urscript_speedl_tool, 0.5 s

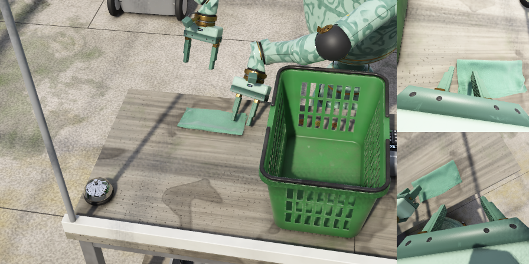R -62 1178 1530, -20 90 -38, -88 1 47, 79. L 63 1271 1358, -32 76 -56, -89 -4 46, 40. Camera 1301, -4 70 72, 100 5 0

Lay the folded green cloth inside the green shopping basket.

speedl(in_tool([0.000, 0.000, 0.000, 0.00, 0.00, 0.00]), a=5) # right
rq_move(71) # right
speedl(in_tool([-0.015, 0.000, 0.016, 0.02, 0.02, -0.01]), a=5) # left
rq_move(161) # left
